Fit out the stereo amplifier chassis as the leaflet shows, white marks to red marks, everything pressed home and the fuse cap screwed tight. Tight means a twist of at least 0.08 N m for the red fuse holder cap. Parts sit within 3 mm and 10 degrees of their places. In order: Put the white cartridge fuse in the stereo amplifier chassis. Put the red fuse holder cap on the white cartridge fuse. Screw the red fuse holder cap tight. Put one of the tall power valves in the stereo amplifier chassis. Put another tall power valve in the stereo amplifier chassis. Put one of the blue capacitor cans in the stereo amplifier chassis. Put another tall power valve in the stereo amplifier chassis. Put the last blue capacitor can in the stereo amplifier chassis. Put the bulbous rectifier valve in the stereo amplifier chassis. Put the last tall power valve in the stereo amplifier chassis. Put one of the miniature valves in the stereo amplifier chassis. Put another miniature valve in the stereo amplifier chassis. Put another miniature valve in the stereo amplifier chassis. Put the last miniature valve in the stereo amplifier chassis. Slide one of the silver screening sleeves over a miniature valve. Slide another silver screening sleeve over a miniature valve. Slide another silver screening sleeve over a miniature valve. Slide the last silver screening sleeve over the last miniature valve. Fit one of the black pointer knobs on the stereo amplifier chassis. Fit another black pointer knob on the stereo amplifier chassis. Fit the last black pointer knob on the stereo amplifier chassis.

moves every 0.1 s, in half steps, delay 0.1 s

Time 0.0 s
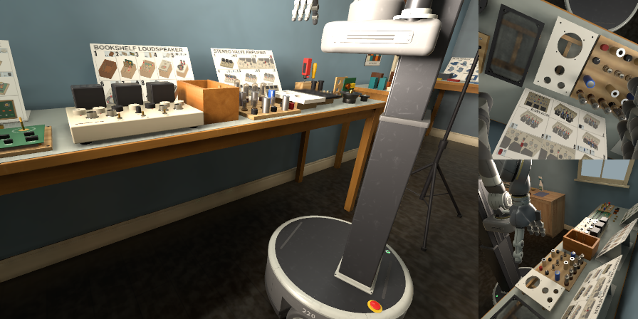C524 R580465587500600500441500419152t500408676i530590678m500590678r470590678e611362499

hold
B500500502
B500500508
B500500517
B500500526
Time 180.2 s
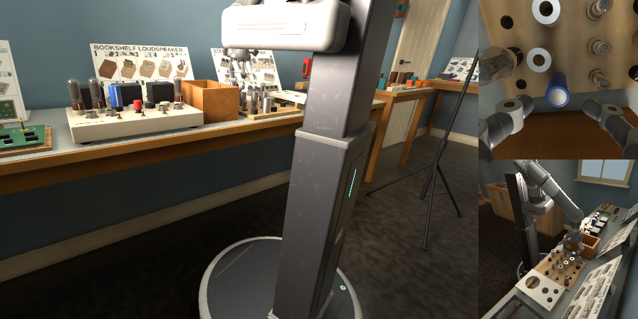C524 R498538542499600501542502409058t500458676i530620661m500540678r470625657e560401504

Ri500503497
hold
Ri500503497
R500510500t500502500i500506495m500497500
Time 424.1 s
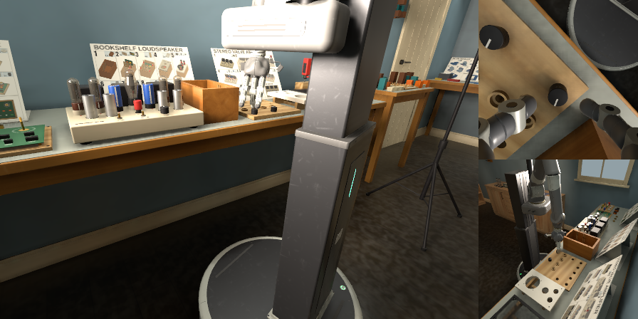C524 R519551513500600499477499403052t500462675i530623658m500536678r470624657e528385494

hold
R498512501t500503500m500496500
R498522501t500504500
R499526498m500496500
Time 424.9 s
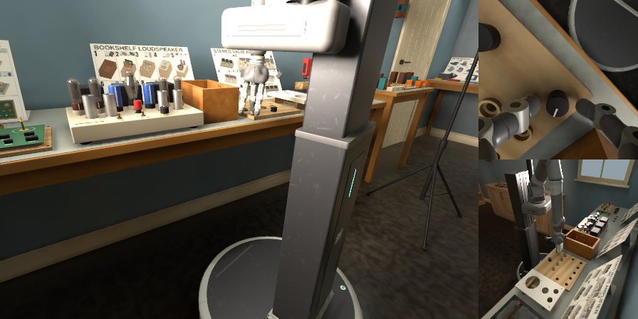C524 R518558513500600500477500403043t500466676i530623658m500532678r470624657e524390499

Rt500507499i500501499m500489498r500499501
Rt500516496i500499501m500479493r500496503
Rt500520494i500496503m500474490r500493505
Rt500497501i500505496m500508503r500504496
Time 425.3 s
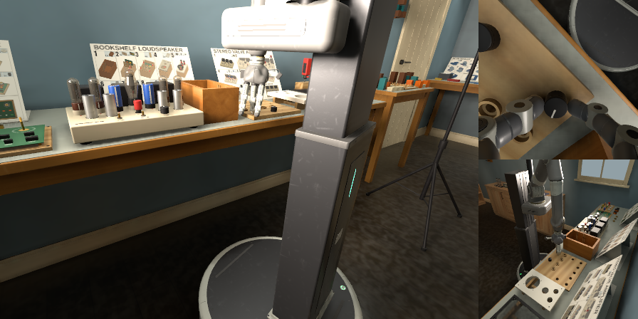C524 R518558513500600500477500403027t500471675i530620661m500521675r470621660e523391499

Rt500494502i500505496m500513504r500505496
Rt500500501i500508493m500501502r500510491
R501500502t500513497i500502498m500479493r500504497
R501500502t500524491i500496503m500462483r500498502
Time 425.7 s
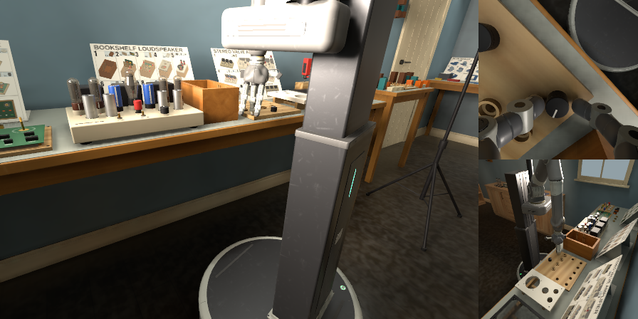C524 R518558513500600500477500403031t500472675i530622659m500525678r470620661e523391499

Rt500527489i500492506m500462481r500494505
Rt500527489i500492506m500463481r500491507
Ri500492506r500492506
Ri500492505r500494504
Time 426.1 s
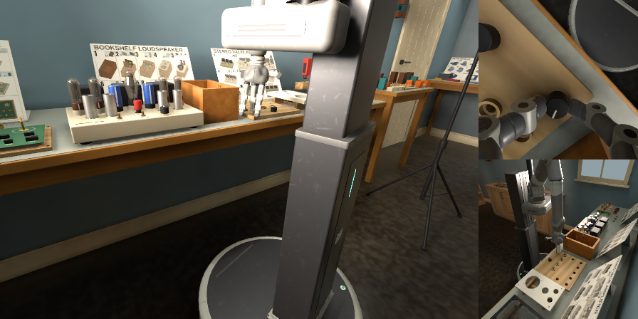C524 R519558513500600500477500403021t500476675i530615665m500520676r470614666e523391499

Ri500492505r500496503
Rt500525489i500492505r500496502
Ri500492505r500496503
R500498500i500492505r500498501
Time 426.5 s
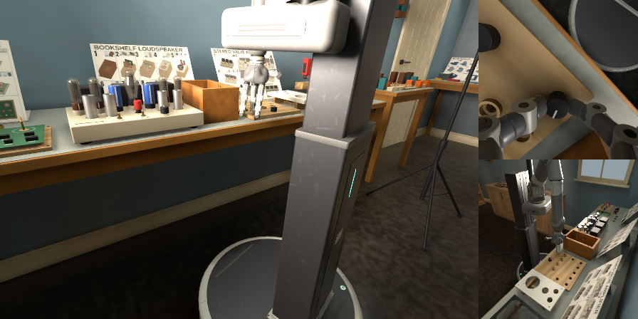C524 R519558513500600500477500403021t500476675i530606671m500520676r470608670e523391499

R500496500i500492504r500497502
R500490500i500494503r500500499
R500472500
R500450500i500497501
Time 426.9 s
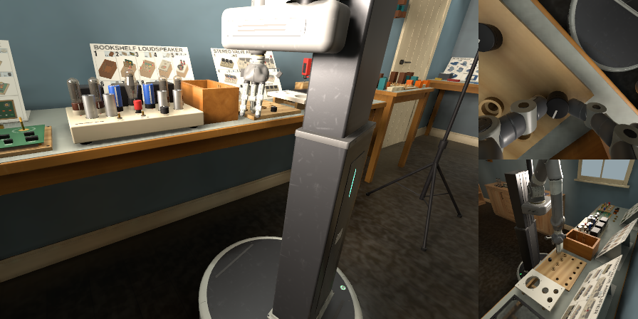C524 R519556513500600500477500403021t500476675i530597675m500520676r470602674e524390499

R500422500
R500402500e543428417
R500392500
R495392497
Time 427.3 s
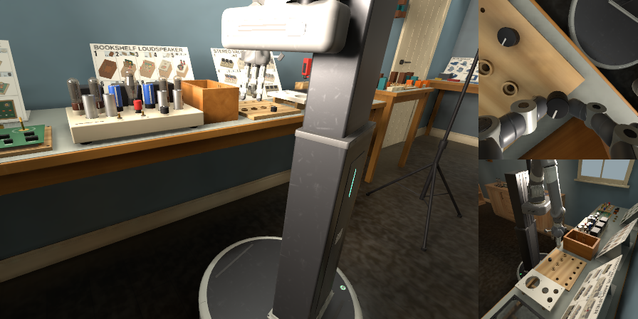C524 R519538513500600500477500403021t500476675i530595676m500520676r470602674e531377485

R475404489498506501500
R449424479498510501500
R420456467498514501500
R403484460498518501500
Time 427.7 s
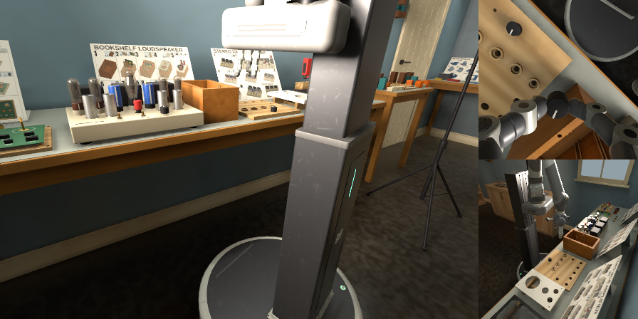C524 R511519510500600501472501404021t500476675i530595676m500520676r470602674e534366465

R397498455498520501500
R397500449498518501500
R401498446500516500500
R403498445500514500500
